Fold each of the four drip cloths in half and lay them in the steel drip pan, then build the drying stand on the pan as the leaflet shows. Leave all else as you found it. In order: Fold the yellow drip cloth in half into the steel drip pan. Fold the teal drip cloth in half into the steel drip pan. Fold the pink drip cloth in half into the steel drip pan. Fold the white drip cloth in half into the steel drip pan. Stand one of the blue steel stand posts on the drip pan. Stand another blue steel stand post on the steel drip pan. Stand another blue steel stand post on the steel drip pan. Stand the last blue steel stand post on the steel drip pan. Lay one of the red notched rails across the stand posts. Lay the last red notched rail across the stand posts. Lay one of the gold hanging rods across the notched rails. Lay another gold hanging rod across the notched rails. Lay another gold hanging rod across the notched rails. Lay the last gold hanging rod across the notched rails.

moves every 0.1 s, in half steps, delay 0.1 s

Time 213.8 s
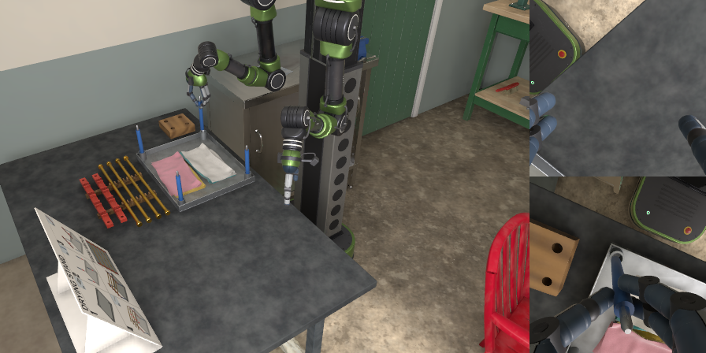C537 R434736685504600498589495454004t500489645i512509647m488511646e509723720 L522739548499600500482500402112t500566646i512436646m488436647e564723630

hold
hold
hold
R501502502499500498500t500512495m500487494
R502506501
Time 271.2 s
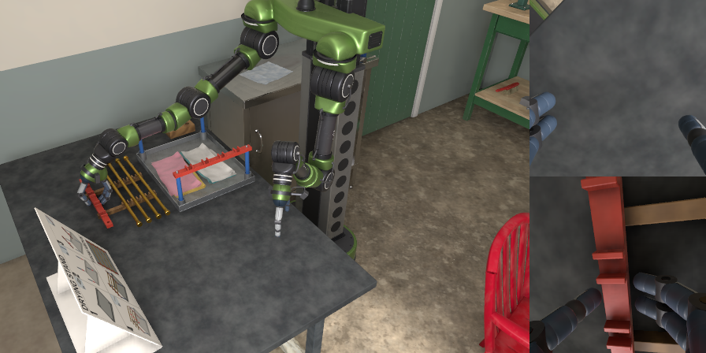C537 R349772574486598490582517554026t500478645i512521647m488521646e435714649 L515766540500600500481500402112t500566646i512436646m488436647e553771607

Rt500505500i500495500m500496500
Rt500505500i500495500m500495500
Rt500501500i500498500m500499500
Rt500508497i500493497m500494498
Rt500515493i500488495m500489496
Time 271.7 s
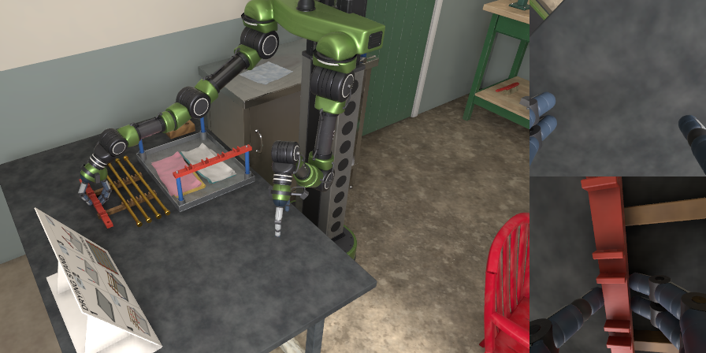C537 R349772574486598490582517554020t500481646i512518647m488518647e435714649 L515766540500600500481500402112t500566646i512436646m488436647e553771607

Rt500519491i500484493m500486494
Ri500485494
Ri500484494m500485495
hold
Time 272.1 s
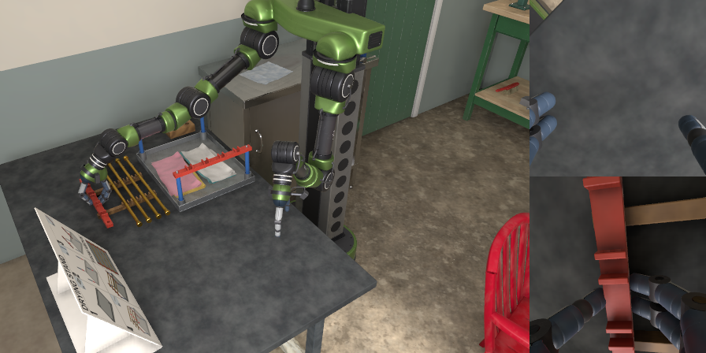C537 R349772574486598490582517554017t500484644i512517647m488517646e435714649 L515766540500600500481500402112t500566646i512436646m488436647e553771607

Rt500517493
hold
hold
R503490503
R503484503
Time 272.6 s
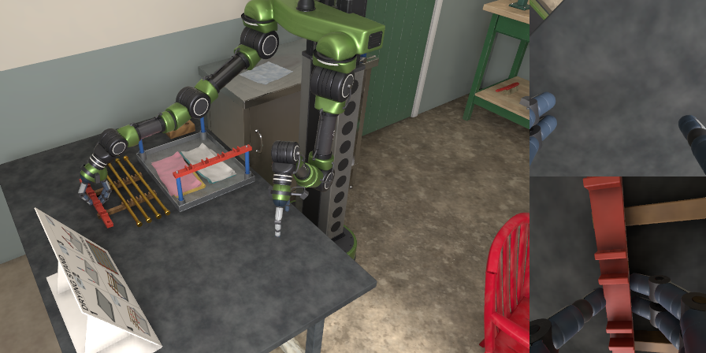C537 R349772574486598490582517554017t500484644i512517647m488517647e435714649 L515766540500600500481500402112t500566646i512436646m488436647e553771608

R502474501
R502468501
R503466503
R501464504
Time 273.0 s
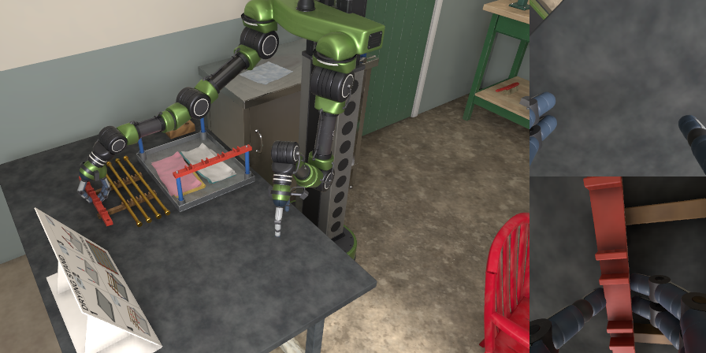C537 R349768574486598490582518554017t500484644i512517647m488517647e435714649 L515766540500600500481500402112t500566646i512436646m488436647e553771608

R501468504
R501472504
R503480503
Rm500484493
